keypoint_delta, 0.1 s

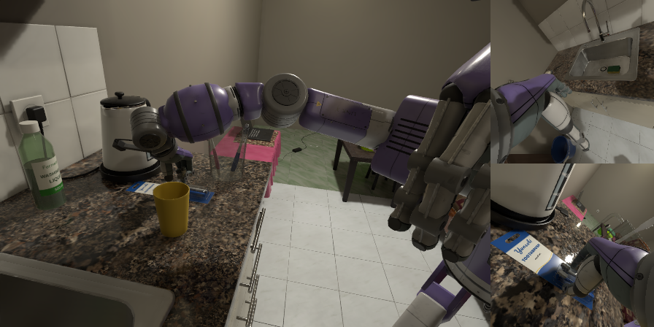R -160 377 646, 14 99 -3, 21 0 98, 22, tips 15 20 124, 15 72 125, 6 43 70, -10 40 62. L 163 104 180, 0 100 0, 84 0 55, 96, tips 15 12 123, 21 -106 124, 4 -106 125, -13 -107 122. Camera 396, 2 42 91, 100 -5 0

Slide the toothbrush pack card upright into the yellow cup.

R504496492503500515497500487t501519495i503479495m500500497r500500497 L500500500
